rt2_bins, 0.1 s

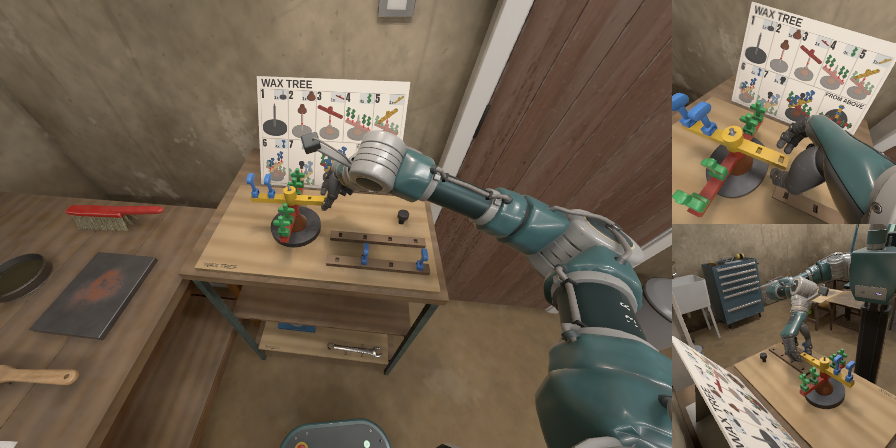R 558 -20 981, 5 41 -91, 99 -16 -2, 30, tips 15 24 124, 24 69 125, 6 69 126, -10 40 64, -22 40 58. Camera 132 -9 1375, 66 -5 -75, -8 -100 0

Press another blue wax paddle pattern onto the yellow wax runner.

0 128 128 132 128 128 128 174 128 128 128 128 128 128 128 128 128 128 128 129 128 128 128
